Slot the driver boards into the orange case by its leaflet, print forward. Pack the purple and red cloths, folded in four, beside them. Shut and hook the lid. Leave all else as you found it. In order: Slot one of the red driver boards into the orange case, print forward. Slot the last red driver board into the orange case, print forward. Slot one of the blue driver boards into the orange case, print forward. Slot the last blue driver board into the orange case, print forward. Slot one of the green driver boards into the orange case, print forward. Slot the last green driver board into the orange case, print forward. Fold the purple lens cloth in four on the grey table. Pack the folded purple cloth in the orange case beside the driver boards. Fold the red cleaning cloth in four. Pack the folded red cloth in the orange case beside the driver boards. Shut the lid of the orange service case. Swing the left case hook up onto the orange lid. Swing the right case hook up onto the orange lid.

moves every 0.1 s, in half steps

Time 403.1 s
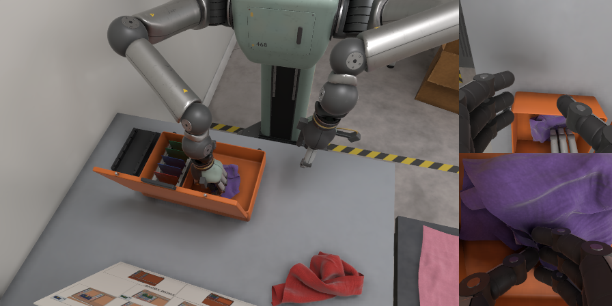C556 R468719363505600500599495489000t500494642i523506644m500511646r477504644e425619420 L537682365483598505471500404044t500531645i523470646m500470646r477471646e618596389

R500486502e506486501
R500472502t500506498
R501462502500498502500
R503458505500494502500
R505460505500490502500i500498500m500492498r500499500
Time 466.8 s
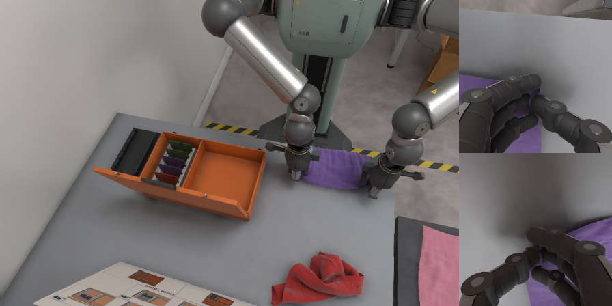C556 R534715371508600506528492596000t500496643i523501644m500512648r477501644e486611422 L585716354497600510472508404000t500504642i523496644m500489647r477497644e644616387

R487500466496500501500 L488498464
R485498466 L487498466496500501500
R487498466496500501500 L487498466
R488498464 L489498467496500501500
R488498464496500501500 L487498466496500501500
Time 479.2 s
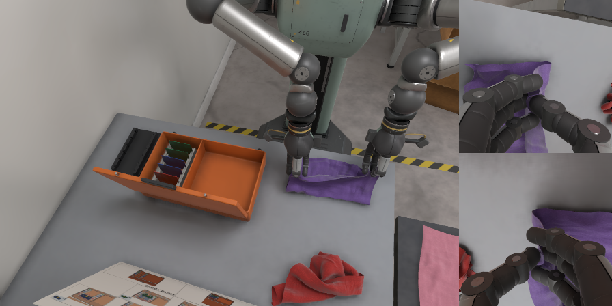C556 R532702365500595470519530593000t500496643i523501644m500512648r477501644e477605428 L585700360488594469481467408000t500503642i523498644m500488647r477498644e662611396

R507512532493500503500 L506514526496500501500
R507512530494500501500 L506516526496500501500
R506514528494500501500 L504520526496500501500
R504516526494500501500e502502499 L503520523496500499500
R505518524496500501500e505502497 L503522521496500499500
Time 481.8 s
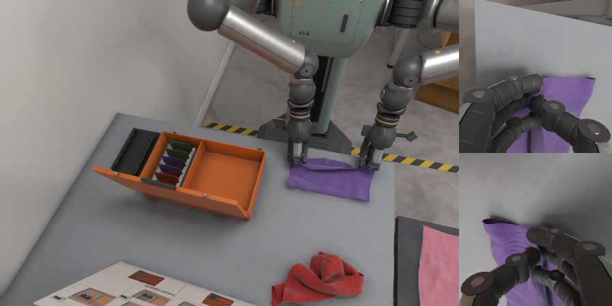C556 R535716384497591458518541589000t500496643i523501644m500512648r477501644e477609426 L590717374487591461482459411000t500503642i523498644m500488648r477498644e665619395

R501514515498500501500 L502512509
R502510511 L500508508498500501500
R500506508 L501506506
hold
hold
hold
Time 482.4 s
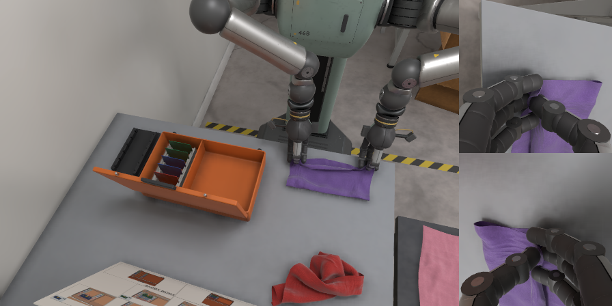C556 R535718385497591458518542589000t500496643i523501644m500512648r477501644e478610425 L591719375486590459482457411000t500503642i523498644m500488648r477498644e665621394

R500500502504500499500t500507496m500489496 L500498502505500497500t500495498m500510496
R500500502511500496500t500502499i500503501m500492497r500503501 L499498504511500496500t500500501i500497501m500507497r500497501
R499498504515500495500t500493501i500510502m500498498r500509502e491500504 L499498504515500495500t500509502i500491502m500500499r500490502
R499498504517500496500t500494502i500508502m500496499r500507502 L499500504517500496500t500508503i500493502m500502499r500492502
R499500504517500496500t500490502i500508502m500500499r500508502 L499500506517500496500t500512503i500492502m500499499r500491502
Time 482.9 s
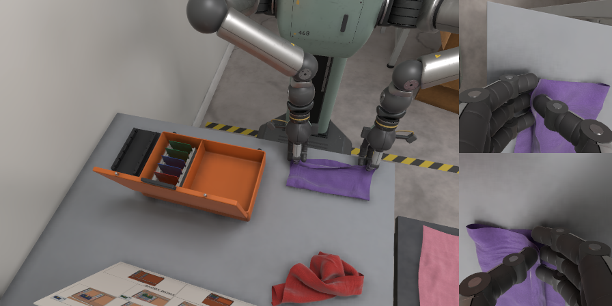C556 R535718386499595467519532593001t500492644i523507646m500511647r477507646e476610425 L591719375489594469481467407002t500508644i523492646m500489647r477492646e665620394

R501500506517500496500t500494502i500503501m500500499r500503501 L501500506519500496500t500506502i500497501m500500499r500497501
R500500508517500496500t500494501i500505501m500504500r500505501 L501498506519500496500t500506501i500495501m500496500r500495501
R500500510519500496500t500499500i500502500m500501500r500502500 L500498510517500496500t500501500i500498500m500499500r500499500
R500500510519500496500t500496500i500505500m500504501r500505500 L499500512517500496500t500504500i500495500m500495501r500496500
R500500510517500496500t500494500i500507500m500507501r500507500 L502500511517500496500t500507500i500493500m500493501r500493500
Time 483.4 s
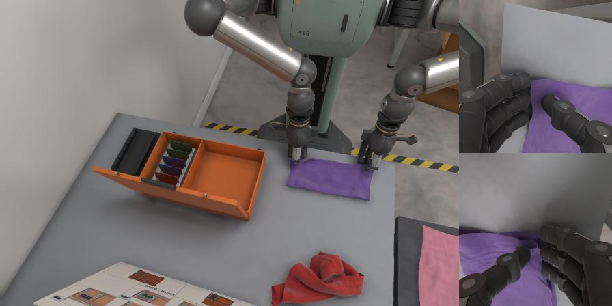C556 R536719388502599484520515597009t500486645i523513647m500512646r477513647e475612425 L591720378492599486480485403011t500515645i523486647m500487646r477487647e663620393

R502500511517500496500t500491500i500509500m500510500r500509500 L502498511517500496500t500509500i500492500m500491500r500491500
R501498513517500496500i500507500r500507500 L501496513517500496500i500494500e491494496
R501498515513500497500 L501498515515500497500e488492497
R501498515509500498500m500502500 L501498515511500498500e494496499
R503498515 L502498517
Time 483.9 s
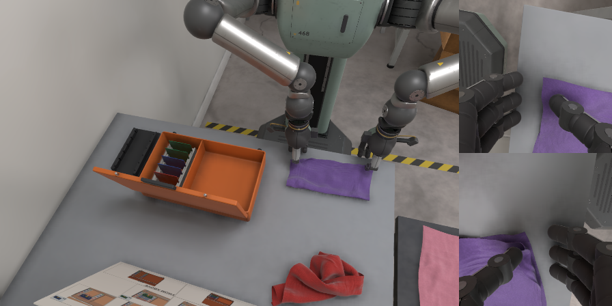C556 R536719391505600498520501598027t500477645i523521647m500522647r477521647e474613425 L592720381495600500480499402028t500524645i523478647m500478647r477478647e662619393

R504498517502500500500 L504496517
R504498519 L504498517
R502498519 L502498517
R500498516 L502496517
R503494515 L502494517
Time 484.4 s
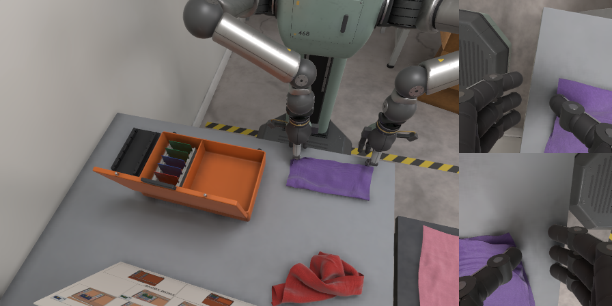C556 R537719395505600499520500598028t500477645i523522647m500522647r477522647e474613425 L593719385495600501480500402029t500524645i523478647m500478647r477478647e663619394

R503486513 L501488515
R502478511e496484507 L502480511
R500468508e498478510 L500466508
R501460506e497476512 L499460506
R499472504e498486508 L499472504
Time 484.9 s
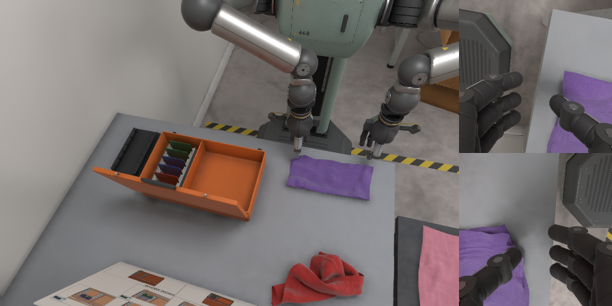C556 R538712398505600499520500598028t500477645i523522647m500522647r477522647e473608428 L593713387494600501480499402029t500524645i523478647m500478647r477478647e665616396

Re500496502
hold
R500500502
hold
hold
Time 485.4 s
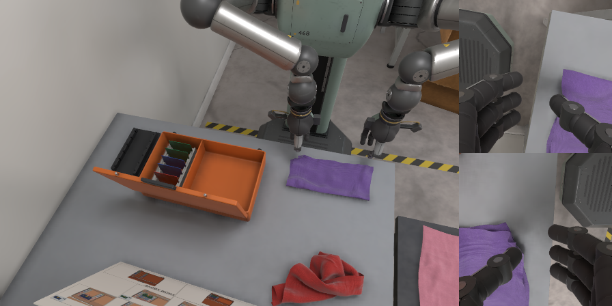C556 R538711397505600499520500598028t500477645i523522647m500522647r477522647e473608428 L593712387495600501480500402029t500524645i523478647m500478647r477478647e665615396

R500492498500502498500t500497500i500503500m500503500r500503500 L495492495500502500500t500503500i500497500m500497500r500497500
R504486493500504498500t500494500i500506500m500506500r500506500 L491484484500506500500t500506500i500494500m500494500r500494500
R505478487499510498500i500506500r500506500 L486476470500510502500
R508472483499512498500 L482470461501512502500i500496500
R508466481499514498500 L481466457501514502500
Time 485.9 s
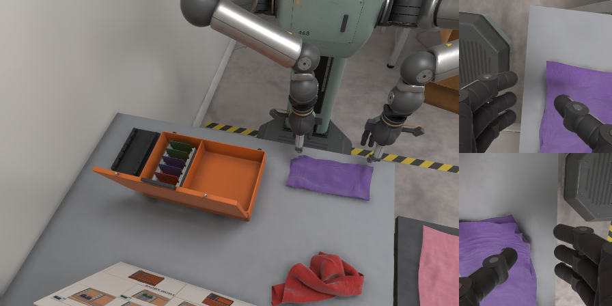C556 R539707395506600498526500597038t500472645i523527647m500527647r477527647e473607429 L591708381494600502474500404039t500529645i523473647m500472647r477472647e663614396

R509466479499514498500 L479466456500514502500
R509468479499514498500 L481468457500514502500
R509466479499514496500 L480466454501514502500
R508468481499514496500 L479466456501514502500e472478496
R508468481499514498500 L481468459499514504500
